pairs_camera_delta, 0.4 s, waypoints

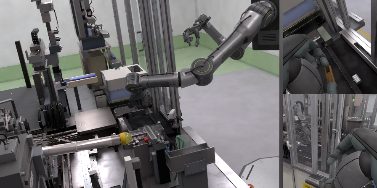R 341 -332 2224, 6 93 -37, -90 -11 -42, 19, tips 18 30 148, 18 81 149, 8 52 88, -12 48 79, -25 47 71. L 37 103 1778, 32 90 29, 10 28 -96, 23, tips 20 -28 128, 20 -83 129, 7 -54 74, -12 -51 66, -26 -50 60. Camera 760, -13 -93 -33

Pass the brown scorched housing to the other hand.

R: position x=+0 y=+0 z=+0 rotation rx=+0.1 ry=+0.0 rz=+0.0 grip=+1 thumb thumb_x=+0 thumb_y=-1 thumb_z=+0 index index_x=+0 index_y=+0 index_z=+0 middle middle_x=+0 middle_y=+0 middle_z=+1 ring ring_x=+0 ring_y=+0 ring_z=+0 little little_x=+0 little_y=+0 little_z=+0 | L: position x=+93 y=-71 z=-80 rotation rx=-6.7 ry=-14.5 rz=-23.8 grip=-15 thumb thumb_x=+0 thumb_y=-2 thumb_z=-1 index index_x=+1 index_y=+4 index_z=-1 middle middle_x=+0 middle_y=+1 middle_z=+1 ring ring_x=+0 ring_y=+0 ring_z=+0 little little_x=+0 little_y=+0 little_z=+0
